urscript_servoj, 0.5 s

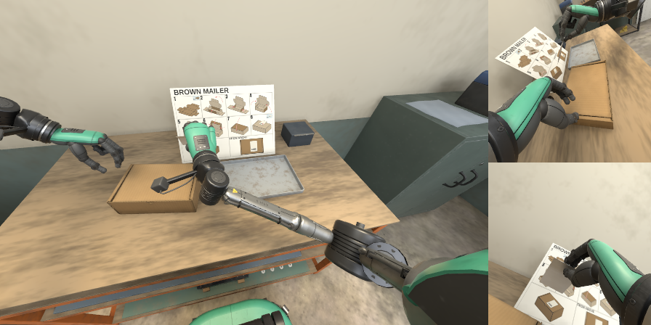R joints 39 18 -57 111 -44 -57 76, 575 44 215, 83 20 -53, 54 -2 84, 0, tips 16 42 123, 25 52 125, 7 50 125, -10 43 56, -22 42 51. L joints 94 51 -94 55 -41 80 109, 564 294 146, -20 -21 -96, -32 94 -14, 25, tips 15 -27 125, 24 -67 126, 7 -67 125, -10 -41 66, -21 -39 59. Torso joints 233. Base. Head -12 37. Camera 145 -18 508, 69 -17 -70, -21 -98 3
servoj([0.6848, 0.3110, -0.9879, 1.9303, -0.7719, -0.9970, 1.3220]) # right
rq_move(255) # right
set_thumb([0.016, 0.042, 0.123]) # right
set_index([0.025, 0.052, 0.125]) # right
set_middle([0.007, 0.050, 0.125]) # right
set_ring([-0.010, 0.043, 0.056]) # right
set_little([-0.022, 0.042, 0.051]) # right
servoj([1.6404, 0.8868, -1.6399, 0.9552, -0.7072, 1.4033, 1.9063]) # left
rq_move(188) # left
set_thumb([0.015, -0.027, 0.125]) # left
set_index([0.024, -0.067, 0.126]) # left
set_middle([0.007, -0.067, 0.125]) # left
set_ring([-0.010, -0.041, 0.066]) # left
set_little([-0.021, -0.039, 0.059]) # left
set_torso([0.233])
set_base([0.000, 0.000, 0.0000])
set_head([-0.2158, 0.6405])

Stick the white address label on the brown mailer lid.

servoj([0.6889, -0.0315, -1.1759, 1.5944, -1.0595, -1.1949, 1.4794]) # right
set_thumb([0.016, 0.068, 0.109]) # right
set_index([0.021, 0.040, 0.119]) # right
set_middle([0.004, 0.035, 0.116]) # right
set_little([-0.021, 0.041, 0.051]) # right
servoj([1.6420, 0.8863, -1.6401, 0.9580, -0.7080, 1.4018, 1.9097]) # left
set_base([0.000, 0.000, -0.0001])
